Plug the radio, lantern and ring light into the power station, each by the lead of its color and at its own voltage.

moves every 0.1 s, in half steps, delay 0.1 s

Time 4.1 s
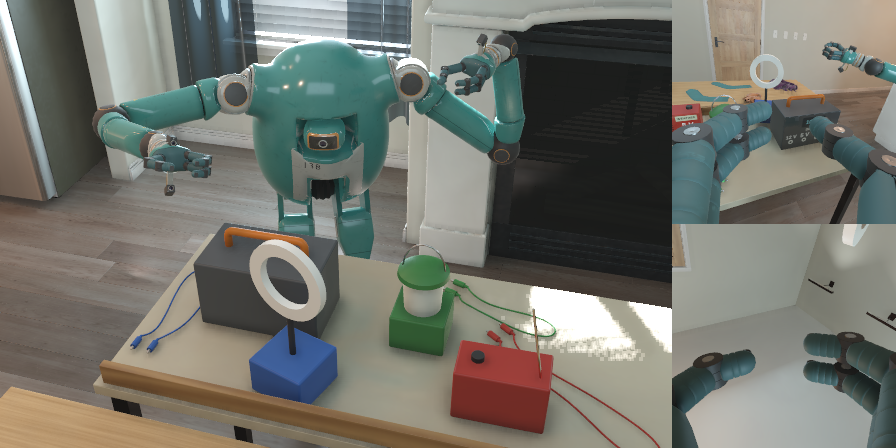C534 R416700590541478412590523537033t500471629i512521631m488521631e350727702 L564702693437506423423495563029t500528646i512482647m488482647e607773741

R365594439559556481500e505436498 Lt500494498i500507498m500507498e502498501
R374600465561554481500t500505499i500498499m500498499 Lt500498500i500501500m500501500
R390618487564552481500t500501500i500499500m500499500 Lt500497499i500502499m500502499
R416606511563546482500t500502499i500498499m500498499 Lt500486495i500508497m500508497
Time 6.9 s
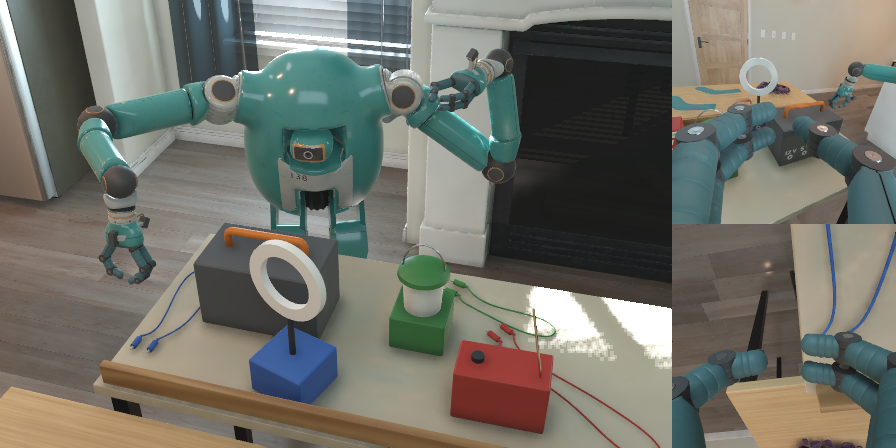C534 R375776605495598481593497463023t500479629i512520630m488520630e347719684 L554702672431506428428496569013t500516645i512486646m488486646e600773716

hold
hold
hold
hold
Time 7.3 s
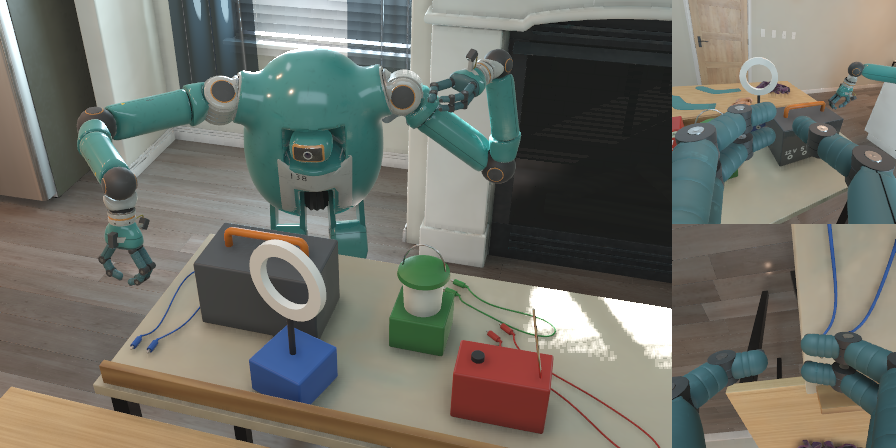C534 R375776604495598481593498463023t500479629i512520630m488520630e347719684 L553702671431506428428495569013t500516645i512486646m488486646e600773716

hold
R503508468504496493500
R506514436508494484500
R508522419510492480500
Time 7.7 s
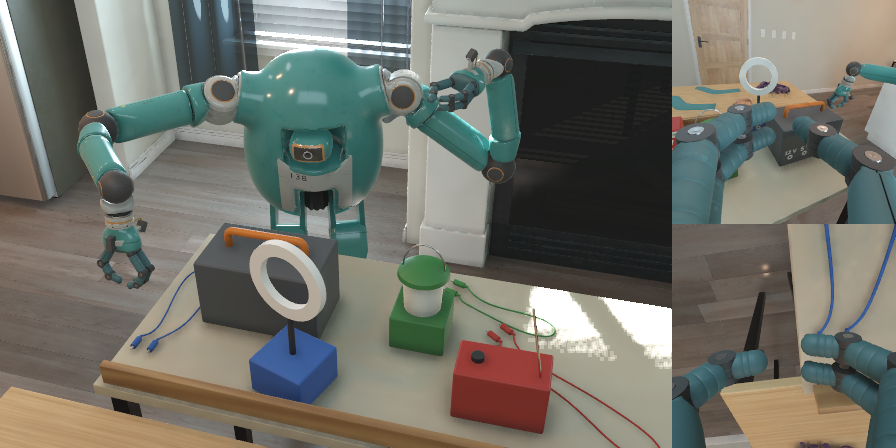C534 R375777600499599483593495464023t500479629i512520630m488520630e348721682 L553702671431506428428496569013t500516645i512486646m488486646e600773716

R508524419510490480500
R507528428509492482500
R505526442507494486500
R503522463505496491500
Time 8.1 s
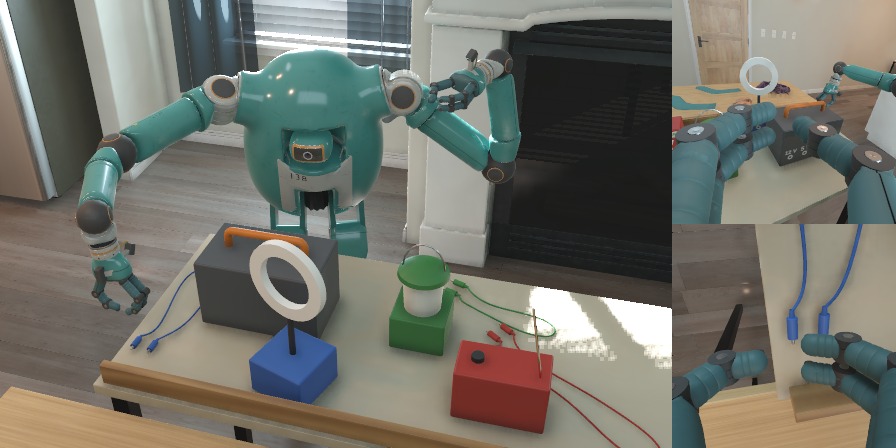C534 R377783583515598491594483469023t500479629i512520630m488520630e362728665 L553702671431506428428495569013t500516645i512486646m488486646e600773716

R500518482
hold
R498504499
R500500500500500500500
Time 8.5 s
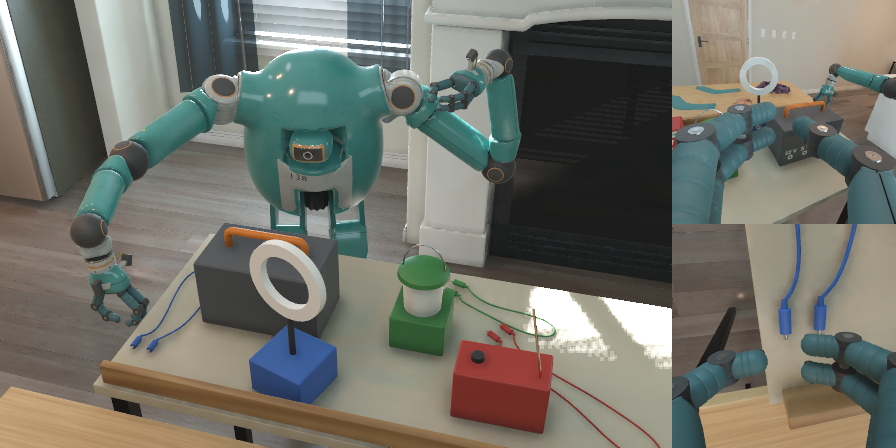C534 R378786580518598493594481470023t500479629i512520630m488520630e370730659 L553702671431506428428495569013t500516645i512486646m488486646e600773716

hold
R500500500
R500502500
R504520504499500502500
R513544509500502504500
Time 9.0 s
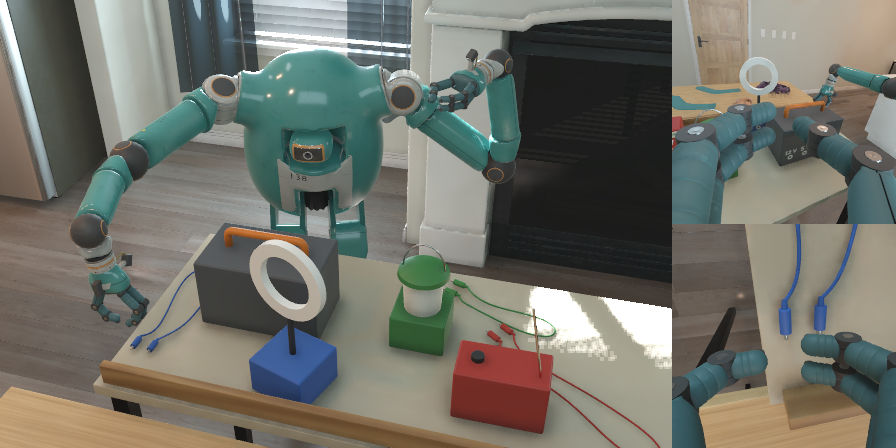C534 R378786580518598493594481470023t500479629i512520630m488520630e370730659 L553702671431506428428495569013t500516645i512486646m488486646e600773716

R517558511502502505500
R517560511
R512548506501502503500
R506534501
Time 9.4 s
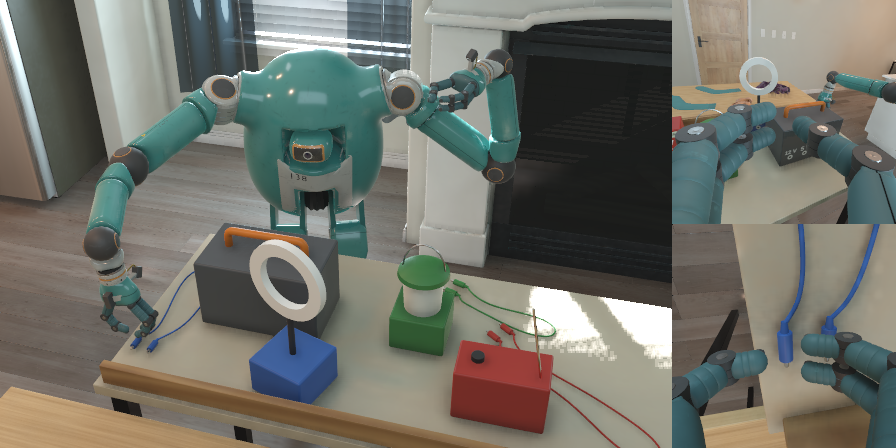C534 R381797582515599493594484470023t500479629i512520630m488520630e369736660 L553702671431506428428495569013t500516645i512486646m488486646e600773716

R498520499501500503500
R492512503502498505500
R489506504503500508500
R487506504505500512500
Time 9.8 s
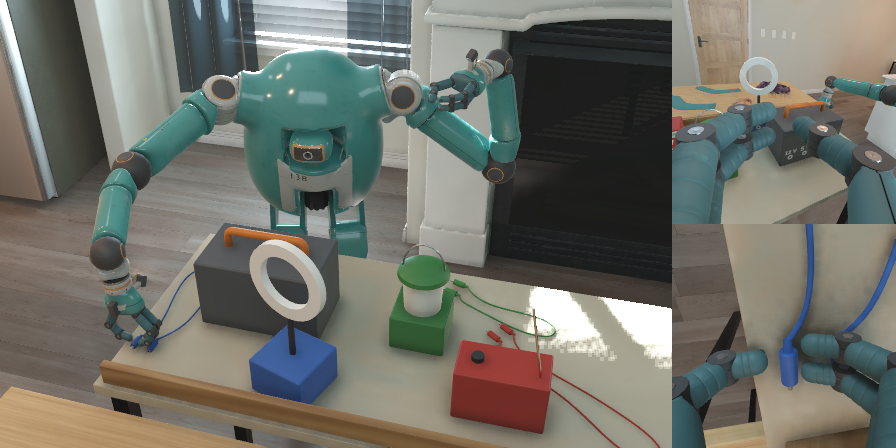C534 R381802582512599494594486469023t500480629i512520630m488520630e370738660 L553702671431506428428495569013t500516645i512486646m488486646e600773716

R489508504504500513500t500498501
R493508501503500513500
R495508502503500508500
Rt500498502
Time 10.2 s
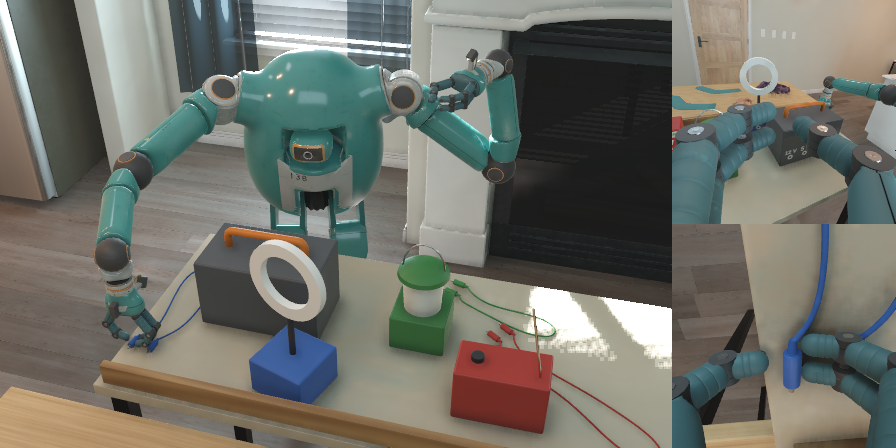C534 R379803583504600497595496469023t500480628i512520630m488520630e372737659 L553702671431506428428495569013t500516645i512486646m488486646e600773716

Rt500498502i500500501
hold
hold
Rm500500501
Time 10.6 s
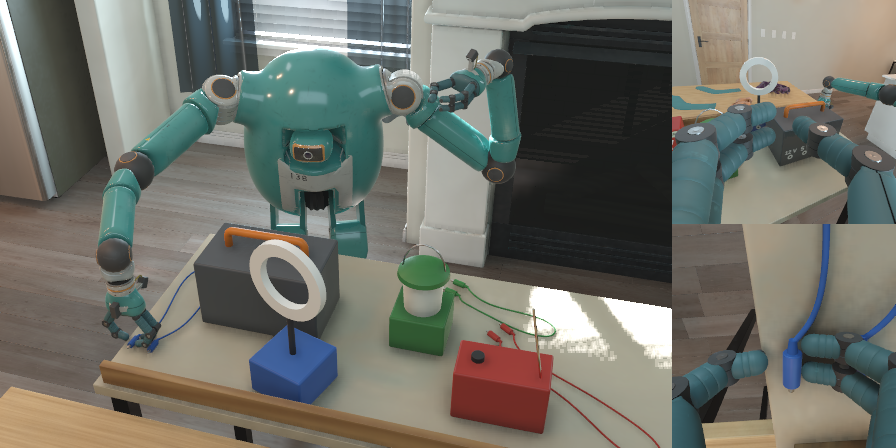C534 R379803583502600497595497469023t500480629i512520630m488520630e372737659 L553702671431506428428495569013t500516645i512486646m488486646e600773716

Rt500500502i500498502m500498501
Rt500504501i500496501m500495500
hold
R497508501i500495500m500495500
Rt500503500i500495500m500495500
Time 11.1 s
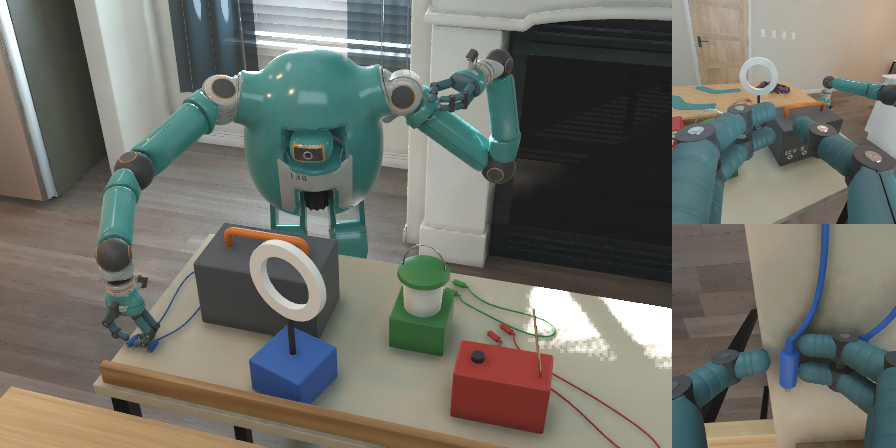C534 R379803583502600497595497469018t500482629i512518630m488517630e372737659 L553702671431506428428495569013t500516645i512486646m488486646e600773716

Rm500495500
Rt500498500i500496500m500495500
Ri500496501m500495501
Rt500497501i500496501m500501500
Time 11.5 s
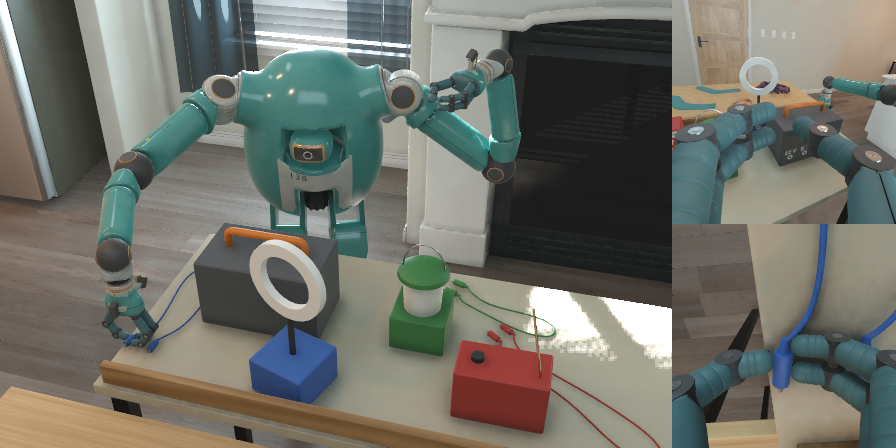C534 R378803583502600497595497469011t500484629i512513630m488512630e372737659 L553702671431506428428495569013t500516645i512486646m488486646e600773716

Ri500496501m500501500
Ri500496501
Ri500496501
Ri500496501
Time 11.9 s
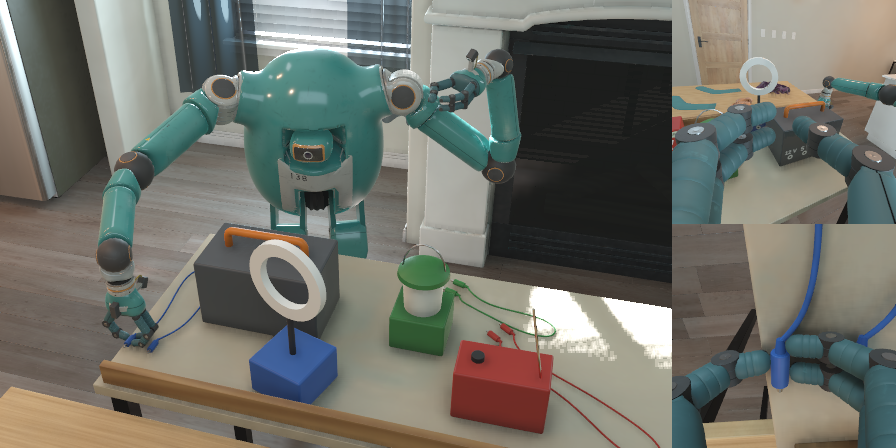C534 R379803583502600497595497469011t500482629i512509630m488511630e372737659 L553702671431506428428495569013t500516645i512486646m488486646e600773716

Rt500507498i500497498m500496498
Rt500514493i500491494m500490494
Rt500521488i500486491m500485491
Ri500486491m500485491
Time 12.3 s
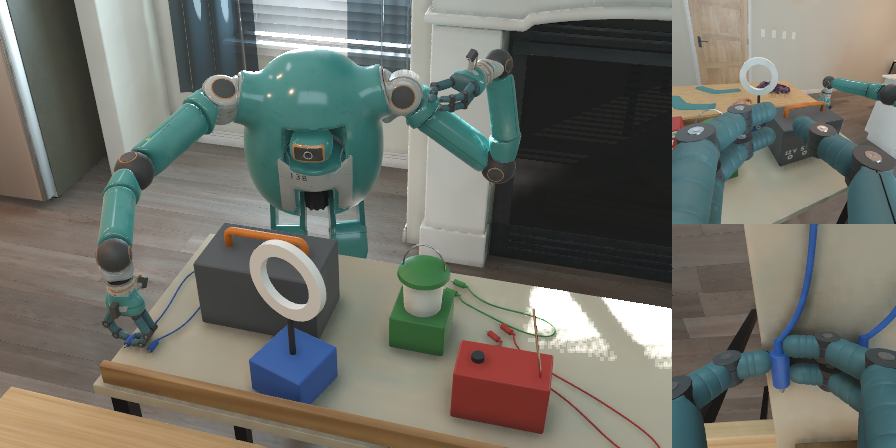C534 R379803583502600497595497469007t500484628i512507629m488510630e372737659 L553702671431506428428495569013t500516645i512486646m488486646e600773716

R500496500
R500486500
R500470500t500518489i500485492m500484492e493478501
R500456500i500485491
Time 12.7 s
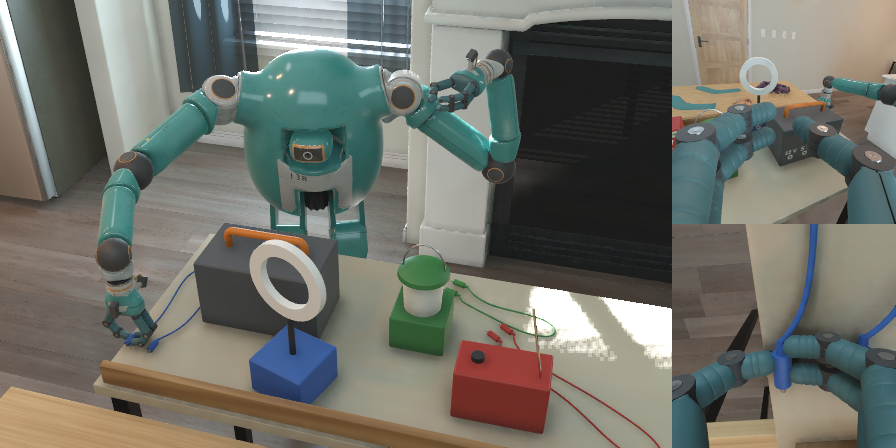C534 R379802583502600498595497469005t500486628i512507629m488510629e372737659 L553702671431506428428495569013t500516645i512486646m488486646e600773716

R500456500
R502470501
R500482500t500518488i500483490m500483490
hold
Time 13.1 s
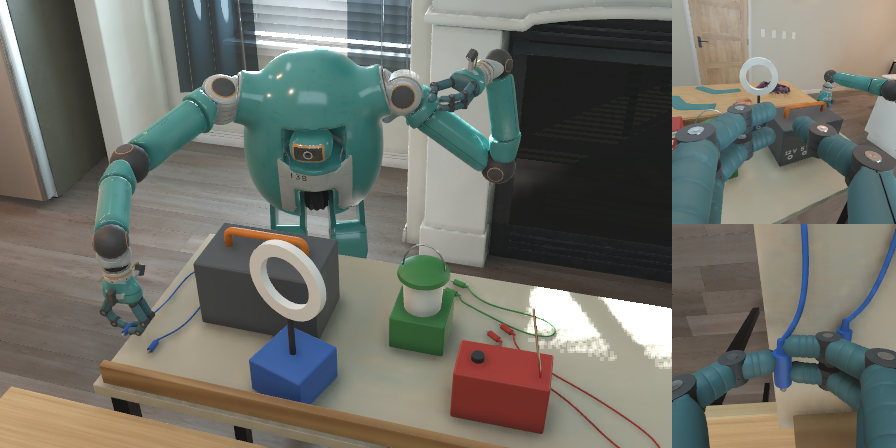C534 R379793583502600497595497469005t500487628i512508630m488510631e370732659 L553702671431506428428495569013t500516645i512486646m488486646e600773716

hold
hold
hold
hold
R513474505497500501500 L476514481510500489500
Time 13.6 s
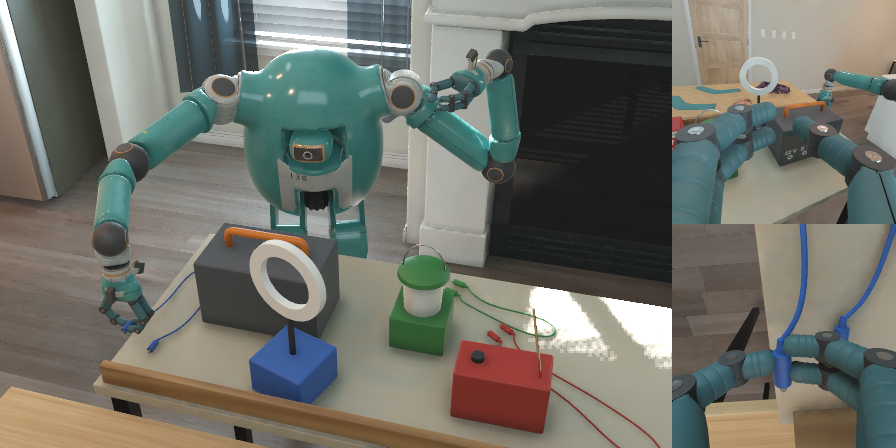C534 R379792583502600497595497469005t500486628i512507631m488510631e370732659 L553702671431506428428495569013t500516645i512486646m488486646e600773716

R529444508492500503500 L451526460520502479500
R539420511485500504500 L433534446526502471500
R545412514483500503500 L422540441531502466500
R544412515481500502500 L422542441531502466500
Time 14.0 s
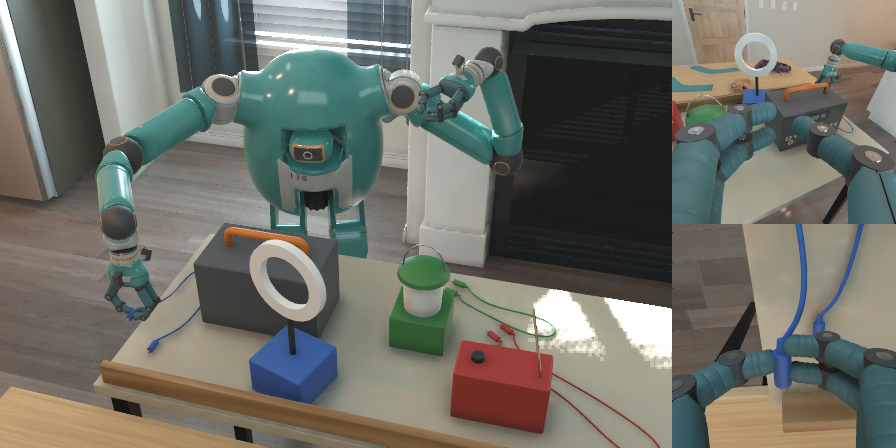C534 R384782584500600491595497469005t500486628i512507631m488510631e366728662 L544707664432524431428497570013t500516645i512486646m488486646e605764714

R542420514483500503500 L429540442527502469500
R537430512486500502500e487468513 L437536448522502473500
R530442511488498501500 L449530459520502479500e512380481
R524452510491498500500 L457526465517502484500e502394483
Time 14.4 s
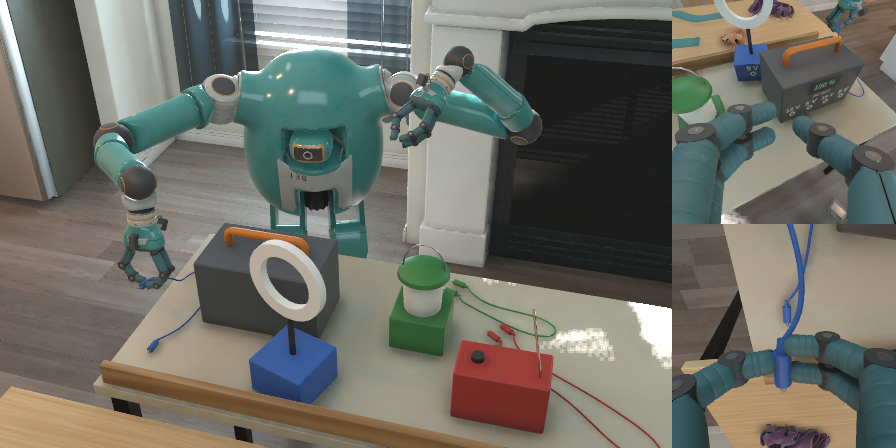C534 R393764587498598478595495470005t500486628i512507631m488510631e361720666 L528716652440553440429499571013t500516645i512486646m488486646e613737709

R524456510491500500500 L462522465514500485500e489422461
R525456513492500498500 L459520461514500485500e468466417
R526462524494500499500 L451524455516502481500e443500377
R527464531494500499500 L441530452519504480500e428502372
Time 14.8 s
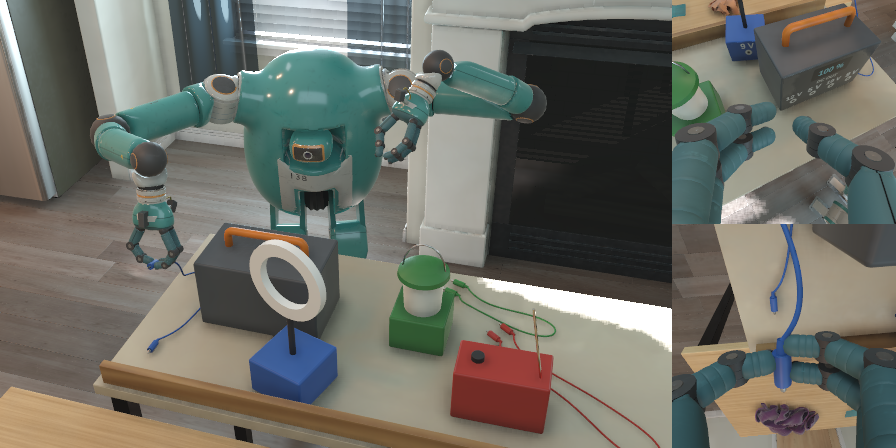C534 R398754590498596471595493471005t500486628i512507631m488510631e360716668 L519722644447567448430499571013t500516645i512486646m488486646e610721699

R528468546 L434534449520502479500e420492383
R534476571 L425540440520502479500e406494390
R535482590501498498500 L415544433516502481500
R536498601505498498500 L412552431512502486500
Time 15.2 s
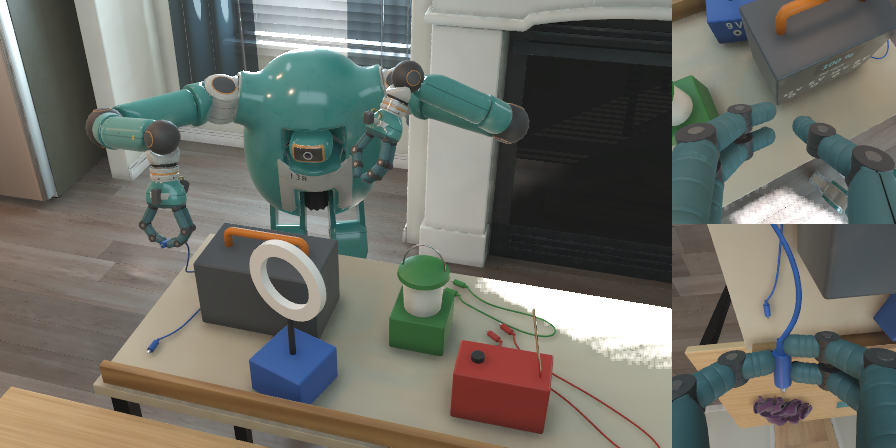C534 R404747600498595468595492471005t500486628i512507631m488510631e356713672 L505729633457581461432500573013t500516645i512486646m488486646e592720673

R534500605506500496500 L415550433506500492500
R535500607506500496500 L426550438
R534500609506498496500 L439550449
R535500607 L455544461
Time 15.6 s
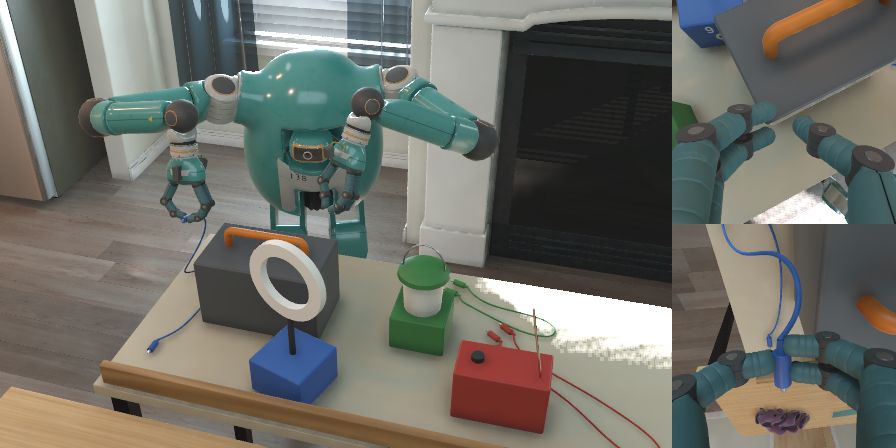C534 R411747623499595470595492471005t500486628i512507631m488510631e351710679 L487741619464587467432500574013t500516645i512486646m488486646e573723658

R537504604504500497500e489482521 L471536474
R539510596506500496500e497484510 L486526488
R541524579508498497500 L496516498
R544544556510498498500
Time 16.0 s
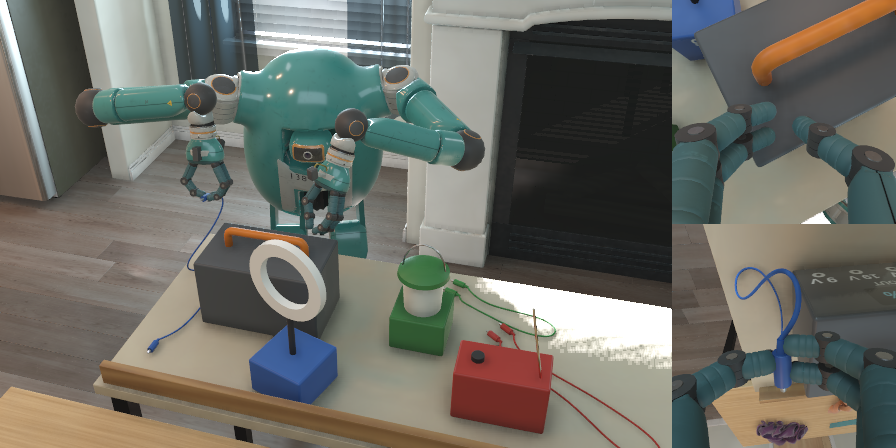C534 R419748645500596472595492471005t500486628i512507631m488510631e349707684 L480749613464587466432500574013t500516645i512486646m488486646e566727656

R548566533514500498500
R550586512516500499500 L501500498
R551596497517498502500
R551600492519498503500
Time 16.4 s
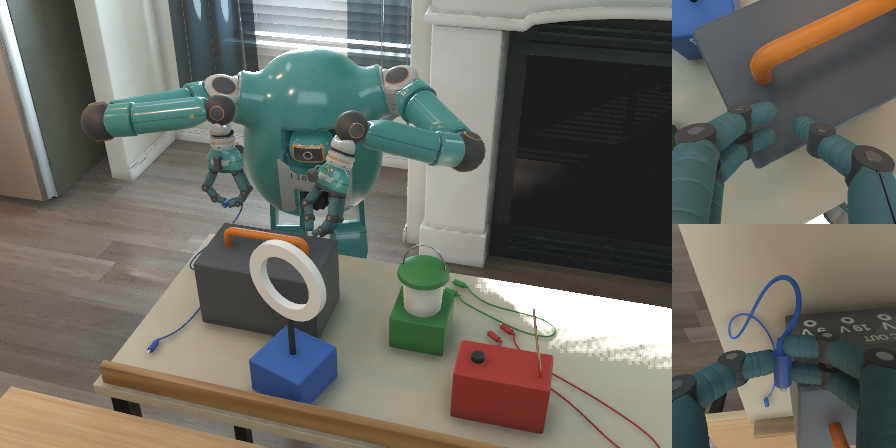C534 R429761653501598481596493471005t500486628i512507631m488510631e354714674 L480750613463587466432500573013t500516645i512486646m488486646e567728656

R549598491516500504500
R547596492512500504500
R539588493508500502500
R526572493e527540487
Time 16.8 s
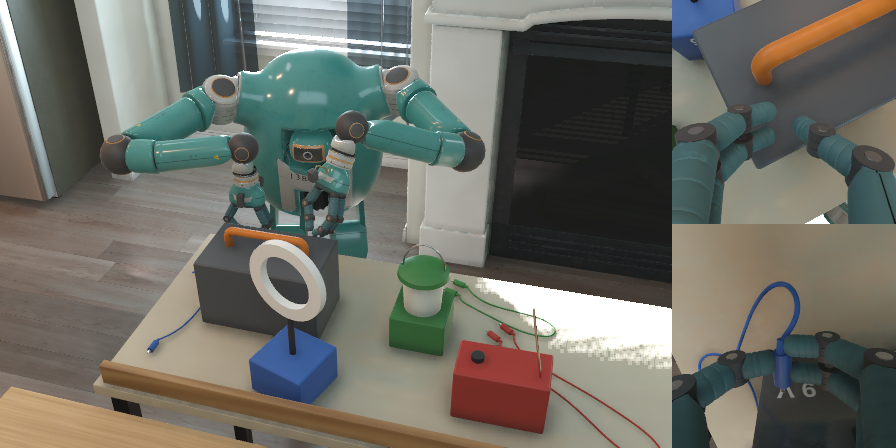C534 R440782652498600493596500471005t500486628i512507631m488510631e366730662 L480750613463587466432500573013t500516645i512486646m488486646e567728656

R514552494500500500500
R506534496
R502518496
R499506497
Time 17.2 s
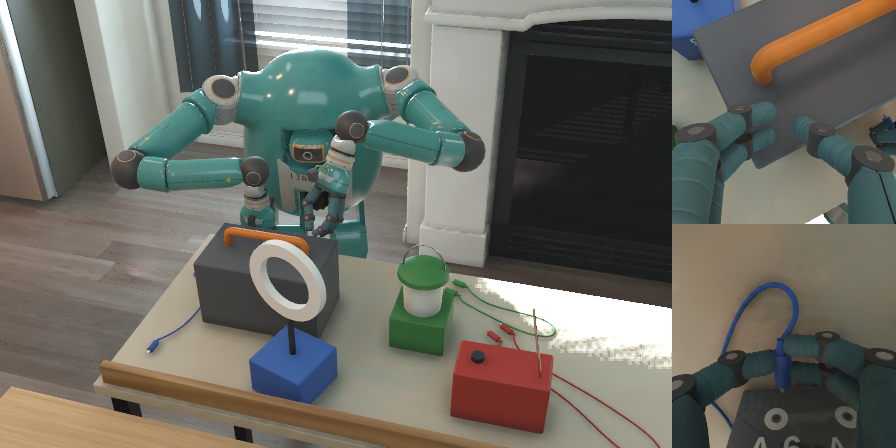C534 R444794651498600495596500471005t500486628i512507631m488510631e370737660 L480749613463587466432500574013t500516645i512486646m488486646e567728656

hold
hold
R492498489497502501500 L487510500
R484496478497506501500 L474518498
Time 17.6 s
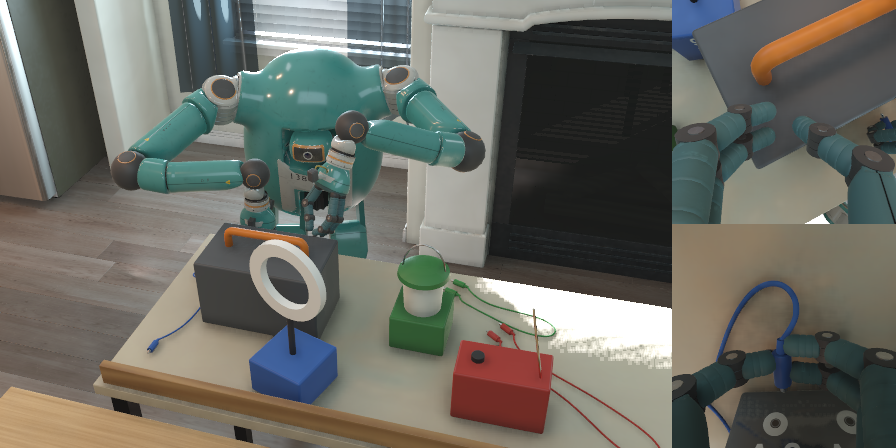C534 R444795650498600495596500471005t500486628i512507631m488510631e370737660 L480750613463587466432500573013t500516645i512486646m488486646e567728656

R480494472497506501500 L479522498
R484494474497506501500 L492520498
R488496478 L500518500
R493498483 L502514501
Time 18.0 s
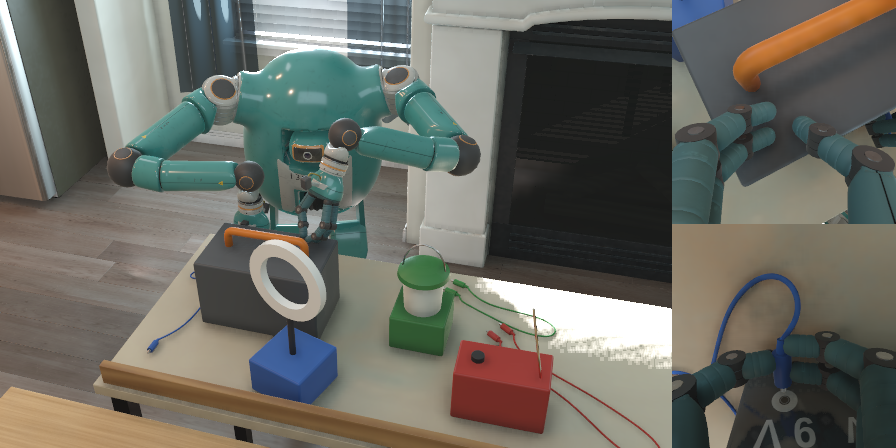C534 R440794645497600493594500467005t500486628i512507631m488510631e368736661 L476754613463587466432500573013t500516645i512486646m488486646e564730655

R496500487 L500510500
R496498487 L500512500m500499501
R496496487 L500514500
R494496486 L501514503
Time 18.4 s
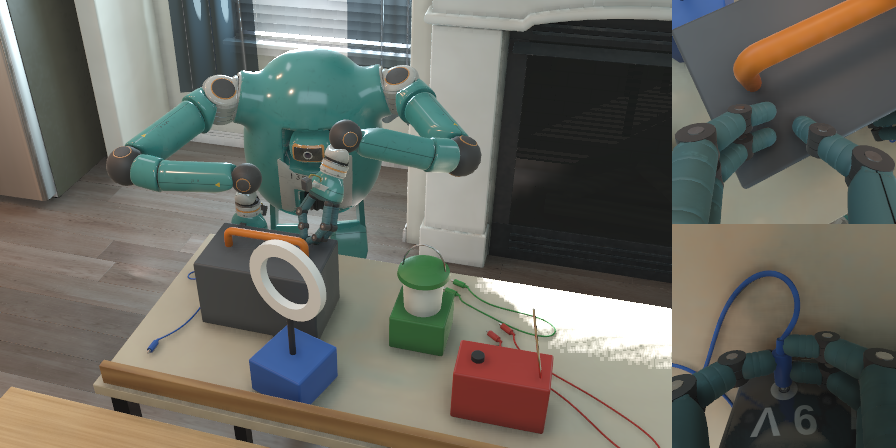C534 R439794642497600493594500467005t500487628i512507631m488510631e367735662 L476755613463586465432501573013t500516645i512486646m488486645e564730655

R492496480 Lm500497502
R491496478
R492496476
R492496476 Lm500497502
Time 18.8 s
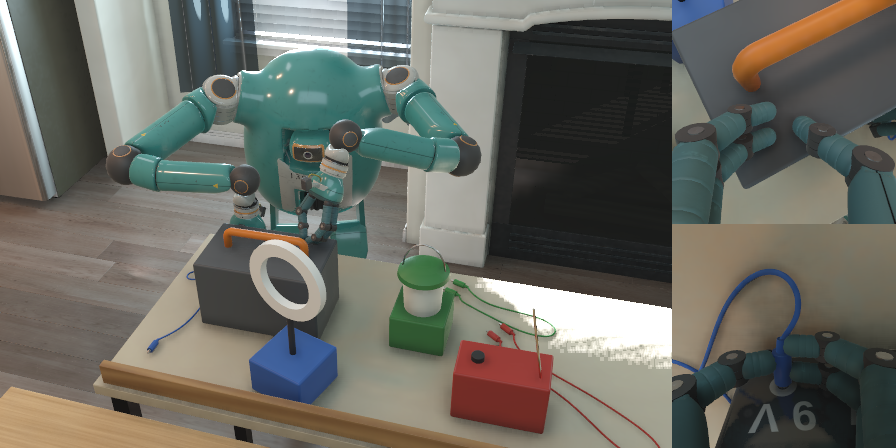C534 R438794641497600494595500467005t500486628i512507631m488510631e367735662 L476755613463586465432501574013t500516645i512486646m488486646e564731655

hold
L503516499
Lm500496503
hold
